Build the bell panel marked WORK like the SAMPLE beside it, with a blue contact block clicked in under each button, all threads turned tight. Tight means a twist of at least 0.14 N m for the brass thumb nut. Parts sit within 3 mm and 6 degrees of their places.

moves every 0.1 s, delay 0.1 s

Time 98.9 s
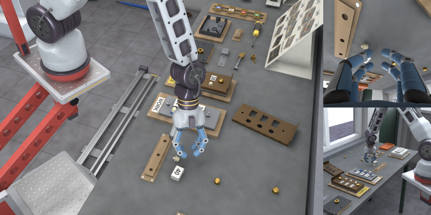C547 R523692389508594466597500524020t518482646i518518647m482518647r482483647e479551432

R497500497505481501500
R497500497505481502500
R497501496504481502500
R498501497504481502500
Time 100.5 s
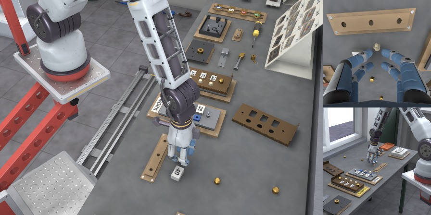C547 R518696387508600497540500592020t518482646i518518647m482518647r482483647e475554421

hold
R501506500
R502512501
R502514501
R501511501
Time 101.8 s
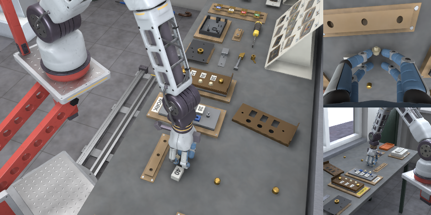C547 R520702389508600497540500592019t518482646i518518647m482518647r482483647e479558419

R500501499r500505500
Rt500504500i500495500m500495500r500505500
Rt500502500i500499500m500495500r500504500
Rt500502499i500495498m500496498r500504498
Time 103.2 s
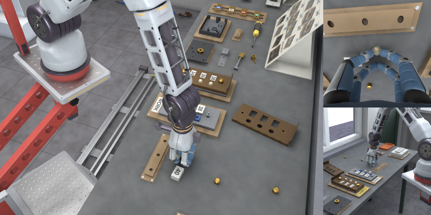C547 R520703389508600497540500592010t518487646i518513646m482506644r482495644e479558419

R500475475496520494500
R501472463494531491500
R501478466493531491500
R501488477494525493500
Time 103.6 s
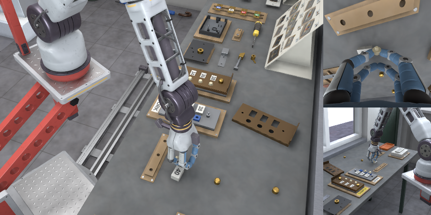C547 R520693378515598487566500575010t518487646i518513646m482506644r482495644e472552419

R502494483494521495500
R502494484494521495500
R502496487495520496500
R501497490495519497500
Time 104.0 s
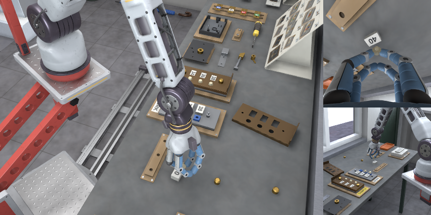C547 R521690371516596475584500555010t518487646i518513646m482506644r482495644e472552420

R501499493494518498500
R502500495494518498500
R502500495494518499500
R502499494494518499500
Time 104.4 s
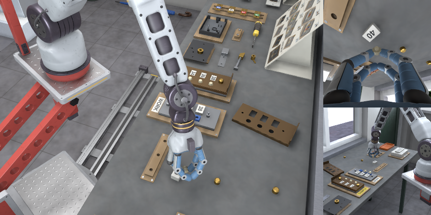C547 R521689367512593464595500531010t518487646i518513646m482506644r482495644e474553422

R504499496491526499500
R507500500487537500500
R510500508484545502500
R511500516483548505500
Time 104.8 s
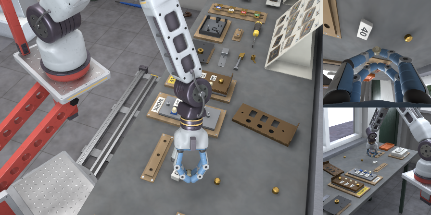C547 R523689365493586449599501487010t518487646i518513646m482506644r482495644e485559427

R513505526484549508500
R514512534486548510500
R514517541488546512500
R514520543491542513500
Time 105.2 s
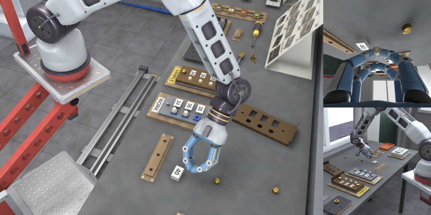C547 R527691377449571452569500427010t518487646i518513646m482506644r482495644e504580432

R511519535494531510500
R505513519497517506500
R500507506
R500505501
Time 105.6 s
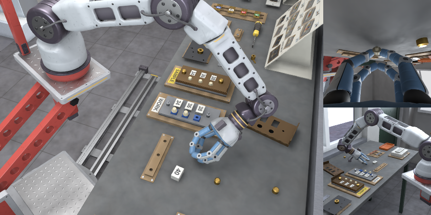C547 R530697389426560470537500407010t518487646i518513646m482507644r482495644e511597433

R500503500
hold
hold
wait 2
R500502500t500507497i500489496m500495498r500505498
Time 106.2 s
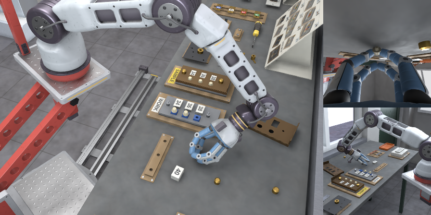C547 R530698389426560470537500407010t518487646i518513646m482507644r482495644e511597433

R499503500500501500500i500491497m500496499r500504499
Rt500506498m500497499r500503499
R500501500i500492497m500497499r500502499
Rt501505498m500498499
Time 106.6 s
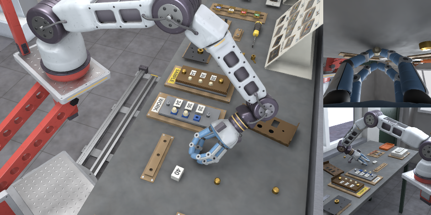C547 R530698389426560471537500407010t518487646i518513646m482507644r482494645e511598433

R501501501i500493497r500502499
R503501501i500493498r500502499
R504501501t500505498
R504501502
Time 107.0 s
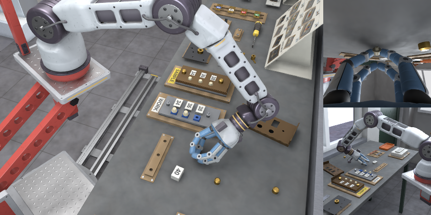C547 R531698390426560471537500407011t519487646i518513647m482507644r482494645e512598433

R504500502m500498500
R505501502r500501500
R504501501
R503501501
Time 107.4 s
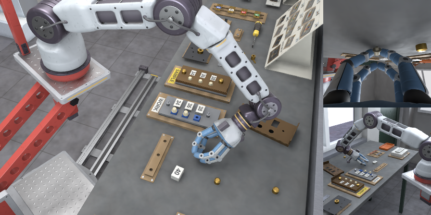C547 R533698390426560471537500407011t518487646i518514647m482507645r482493645e512599433

hold
hold
hold
R500500500t500503499i500495498m500499499
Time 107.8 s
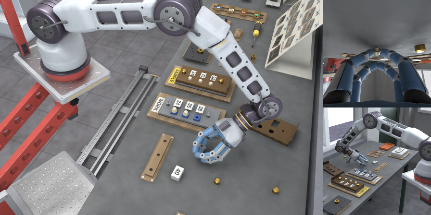C547 R533698391426560471537500407011t518487646i518514647m482507645r482493645e512600434

Rt500501500i500498500m500499500r500501500
Rt500499500i500501500m500501500r500499500
hold
Rt500499500i500501500m500501500r500498500
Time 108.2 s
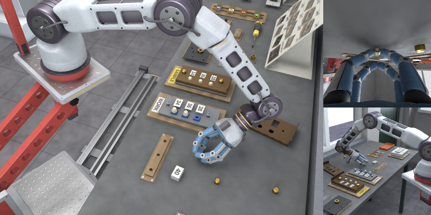C547 R533698391426560471537500407014t518486646i518515647m482508645r482492645e512600434

R500499500t500499500i500501500m500502500
R500497500t500496500i500503500m500504500r500496500
R500495500501500499500t500493500i500507500m500510501r500490501
R499491500503500495500t500493500m500512501r500488501
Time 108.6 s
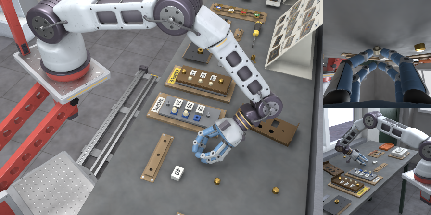C547 R533698391426560471537500407018t518483646i518517647m482510645r482490645e512599434

R498486499504500489500t500496500m500510501r500490501
R496481498506500482500
R495480498509500476500i500501499
R495484497511500472500
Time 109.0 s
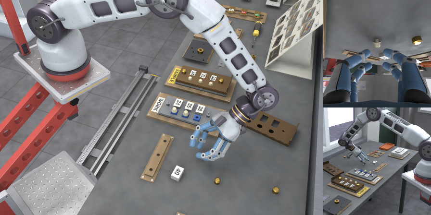C547 R532691390442578477537500407029t518478646i518522647m482521646r482478646e504580432

R495492497511500471500m500501500r500499500
R495499497511500471500
R495503498511500472500
R496506498510500474500
